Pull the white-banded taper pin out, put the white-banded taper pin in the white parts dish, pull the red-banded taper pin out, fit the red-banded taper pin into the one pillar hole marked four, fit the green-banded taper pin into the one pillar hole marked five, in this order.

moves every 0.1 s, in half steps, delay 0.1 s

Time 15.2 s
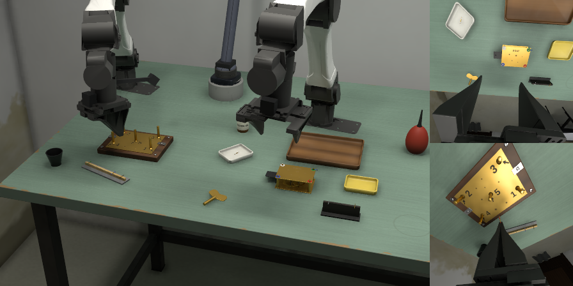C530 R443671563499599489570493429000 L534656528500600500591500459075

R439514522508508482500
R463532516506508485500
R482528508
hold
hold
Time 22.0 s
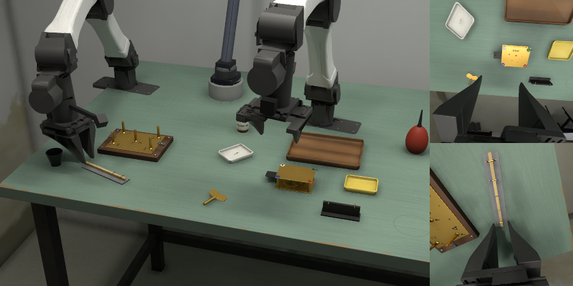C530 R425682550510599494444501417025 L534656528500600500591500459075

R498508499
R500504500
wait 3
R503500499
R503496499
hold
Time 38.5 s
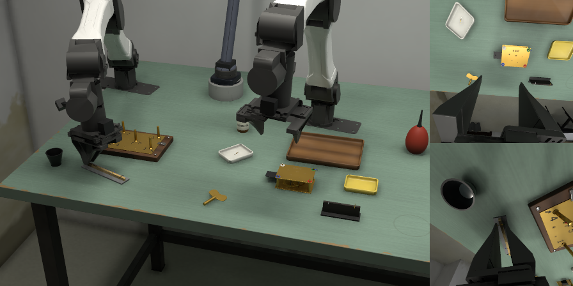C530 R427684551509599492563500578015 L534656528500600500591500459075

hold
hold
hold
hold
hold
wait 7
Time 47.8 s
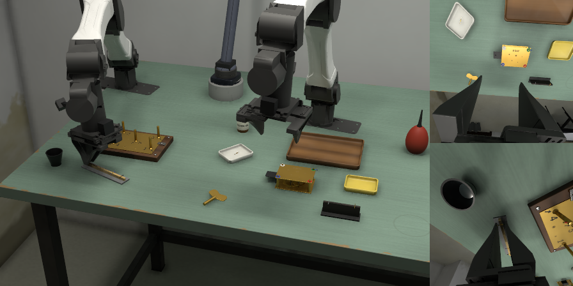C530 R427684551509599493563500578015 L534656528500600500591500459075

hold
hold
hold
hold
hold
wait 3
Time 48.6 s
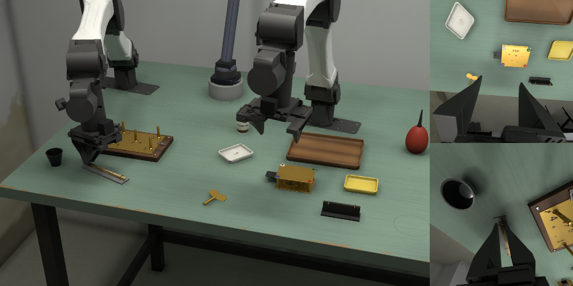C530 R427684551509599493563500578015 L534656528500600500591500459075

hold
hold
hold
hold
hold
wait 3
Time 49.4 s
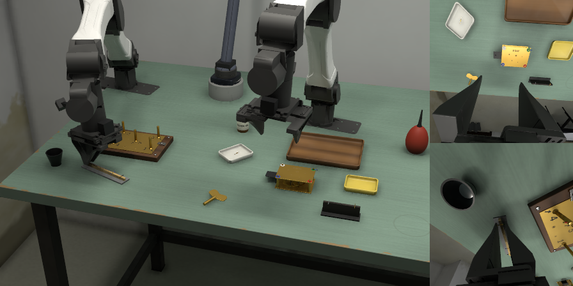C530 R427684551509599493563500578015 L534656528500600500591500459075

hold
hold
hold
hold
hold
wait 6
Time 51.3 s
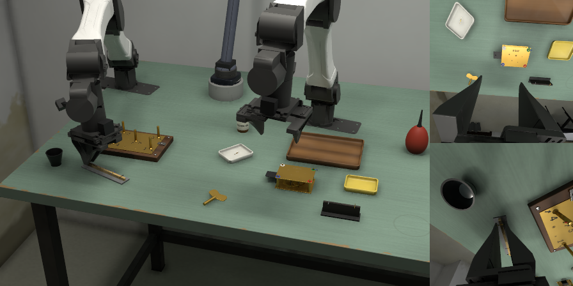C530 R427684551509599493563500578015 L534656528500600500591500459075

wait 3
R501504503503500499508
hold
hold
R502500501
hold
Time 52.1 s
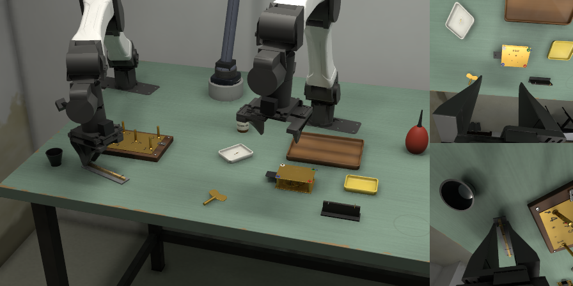C530 R426684551509599494563499578023 L534656528500600500591500459075

hold
R502500501
R502490501
R502482501500504500497
R502484501502518501496
R499488502502536501497
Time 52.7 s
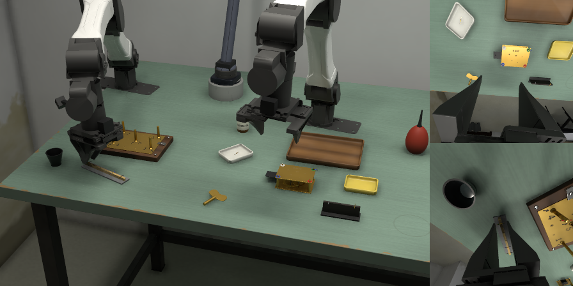C530 R427682551509599494563499577020 L534656528500600500591500459075

R500490500502556501500
R500490500502574501497
R498492496500588500500
R495494493499596502500
R494496490497600501500
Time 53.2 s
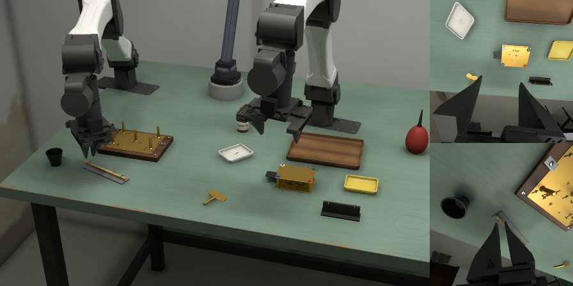C530 R426680551505600491592499539014 L534656528500600500591500459075

R493498489496600500500
R494502490497596498500
R493504492498588499500
R497504494498572499500
R498504496498556499500
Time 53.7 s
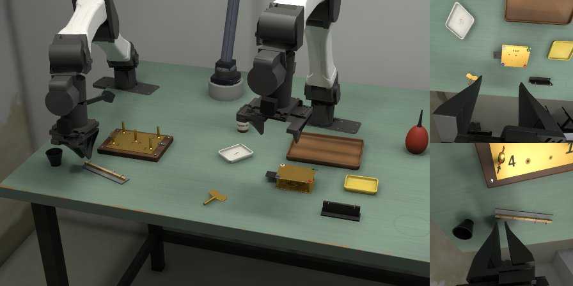C530 R425679549497599488592498462014 L534656528500600500591500459075

R498504499498534499500
hold
hold
hold
R497504498
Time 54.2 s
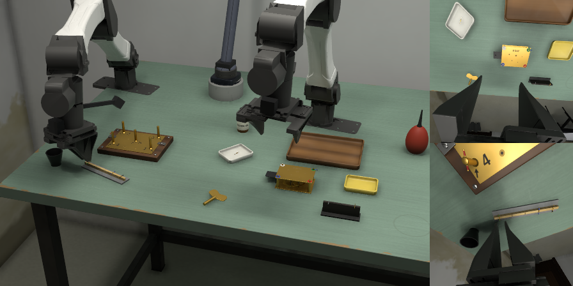C530 R425680549495599489580497440014 L534656528500600500591500459075

R495510497499502502500
R495512497
R496514500500502500500
R497512501
R498508499
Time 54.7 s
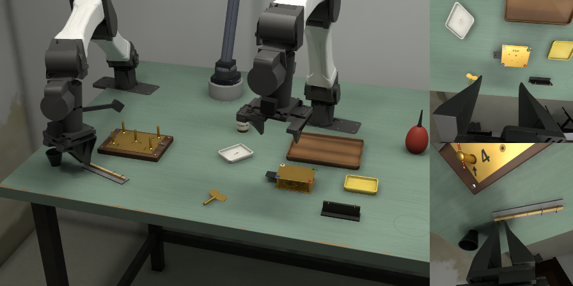C530 R424683548494599489579498439014 L534656528500600500591500459075

hold
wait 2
R500502500
R502502501
hold
hold
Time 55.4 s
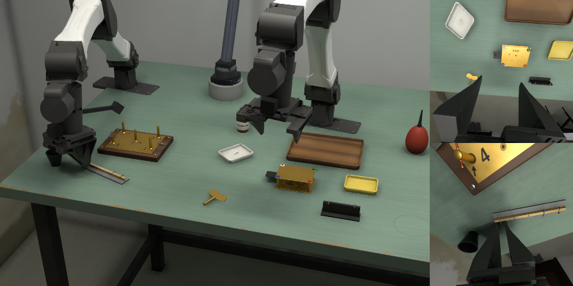C530 R424684548494599489579498439014 L534656528500600500591500459075

hold
hold
R499498497
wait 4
R503500499
hold
hold
hold
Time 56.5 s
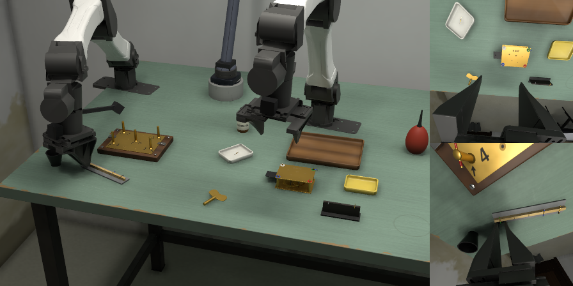C530 R424684548494599489579498439014 L534656528500600500591500459075

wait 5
R499500502
R499500502500500500486
R502500501
hold
hold
hold
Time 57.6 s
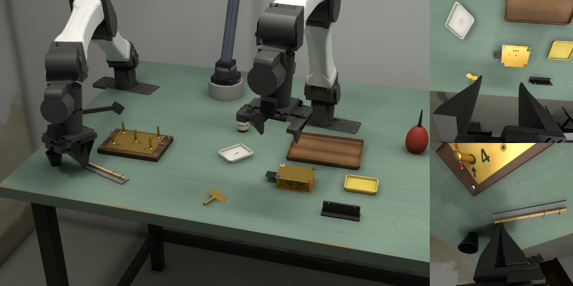C530 R424684549494599489579498439001 L534656528500600500591500459075

hold
hold
R500474500
R503450502498502499500
R516432512498504499500
R532428528498506496500
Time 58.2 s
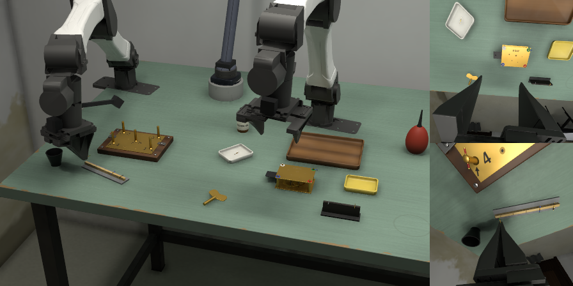C530 R425678549494599488579497438001 L534656528500600500591500459075

R559448550497506494500
R580474570498506492500
R588494579499508490500
R586504575499508490500
R561522554500506493500
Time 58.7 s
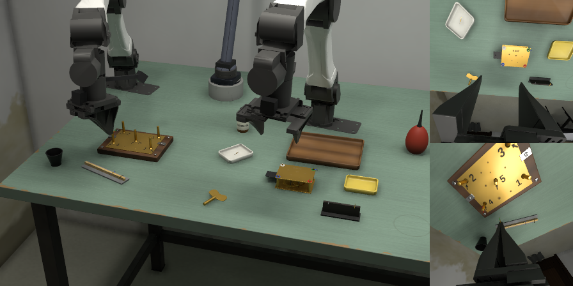C530 R441670562500599487575492434001 L534656528500600500591500459075

R535538532499506495500
R513532514
R506514506
hold
hold
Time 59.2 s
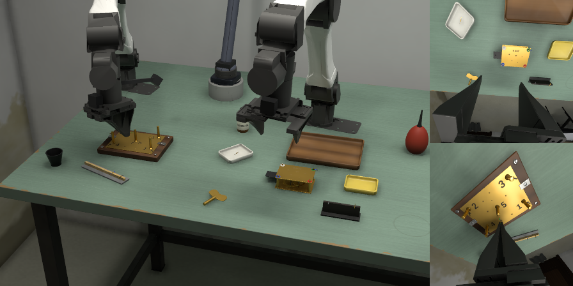C530 R447676568502599486572489432001 L534656528500600500591500459075

R504498505
R506496506
R506498506
R503498502
hold
hold
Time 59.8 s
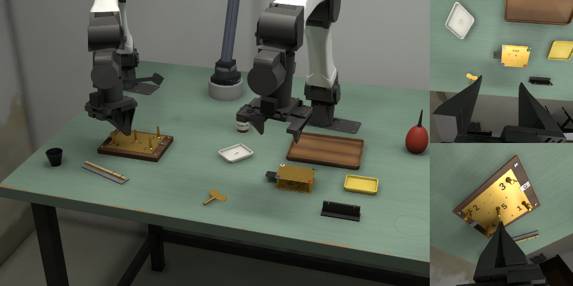C530 R448675569502599486572489432001 L534656528500600500591500459075

R507498508502500497500
R510498515506500494500
R510500515507500495500
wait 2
R509498517508500493500
R510500519
R511498520508500493500
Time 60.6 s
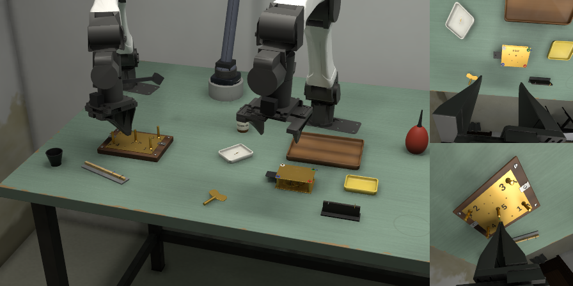C530 R448675570503599487572489432001 L534656528500600500591500459075

hold
R508500518
hold
R508498518
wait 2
R513498526510498494500
R517496535514498492500
R520496544518498489500
R526494555523498488500
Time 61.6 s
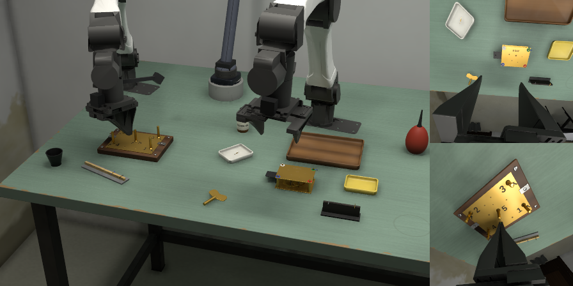C530 R449675571504599488572489432001 L534656528500600500591500459075

R529492565527496486500
R535488576532496481500
R539486585537496480500
R541486593540496479500
R541484596
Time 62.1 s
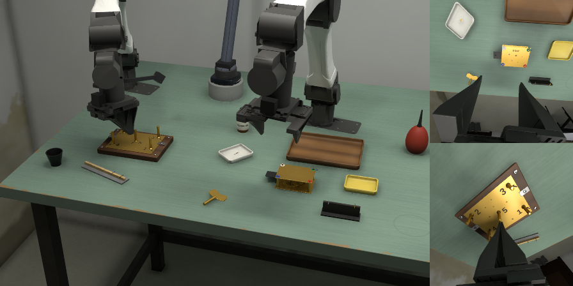C530 R450675572505599489572489432001 L534656528500600500591500459075

R543484597
R543486597
R545486598
hold
hold
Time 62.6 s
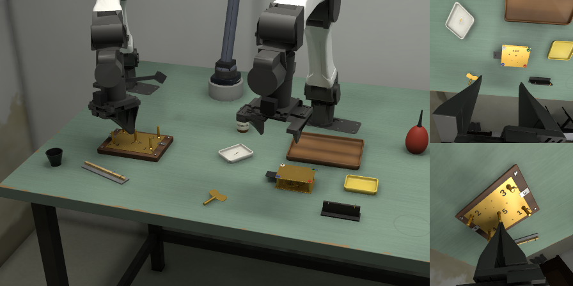C530 R451675573505599488572488432001 L534656528500600500591500459075

R527492564531498483500
R510498534517500491500
R496498502503502499500
R485498478493502505500
R485498475492502507500
R490498478490502506500
hold
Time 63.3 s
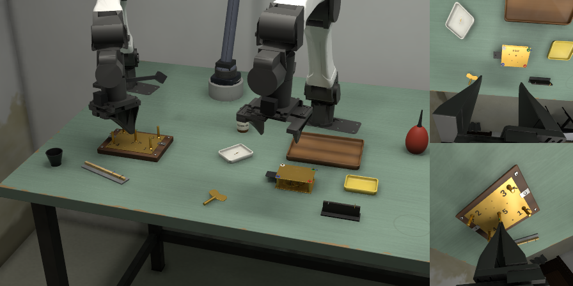C530 R449676571503599487572489431001 L534656528500600500591500459075

hold
R496500491496500502500
R500498500500500500512
R502498501501500498500
hold
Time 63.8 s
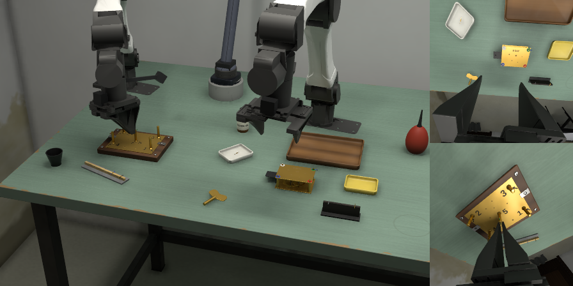C530 R449675572503599487572489431013 L534656528500600500591500459075

hold
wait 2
R500488500
R499472502
R498448503
R499430509500500500540
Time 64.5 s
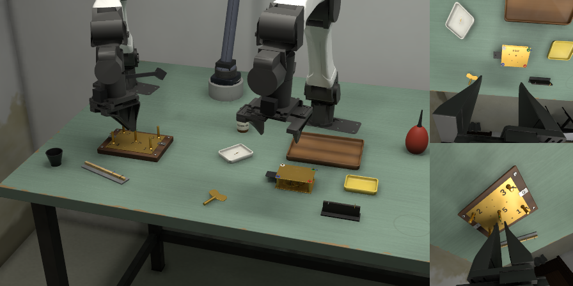C530 R449672572504599487572489431013 L534656528500600500591500459075

R497422521500500500540
R493424533500500500540
R493436544500498500540
R493450547500500500540
R495470532500500500536
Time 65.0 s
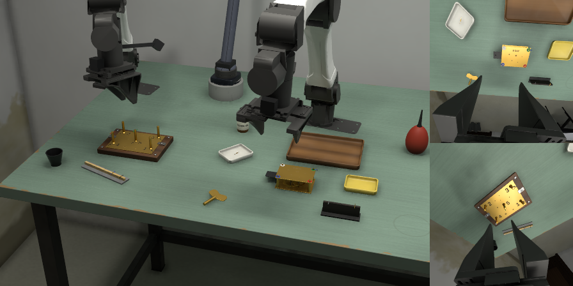C530 R448656578504599487572489431049 L534656528500600500591500459075

R498488515
hold
hold
hold
hold
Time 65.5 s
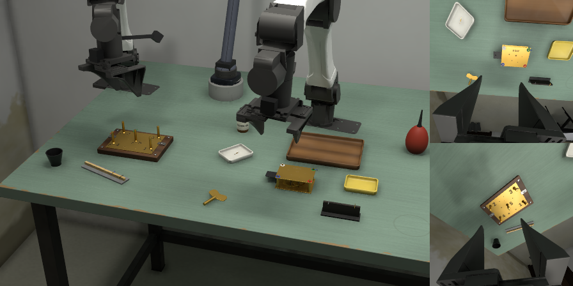C530 R448653581504599487572489431075 L534656528500600500591500459075

hold
hold
hold
hold
hold
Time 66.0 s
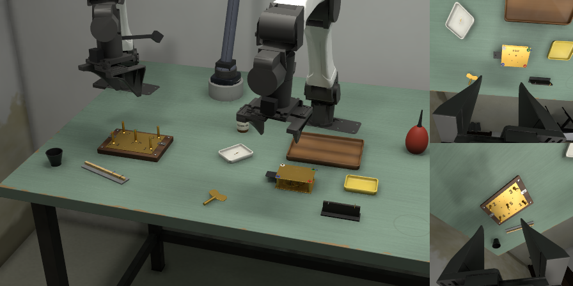C530 R448653581504599487572489431075 L534656528500600500591500459075

done
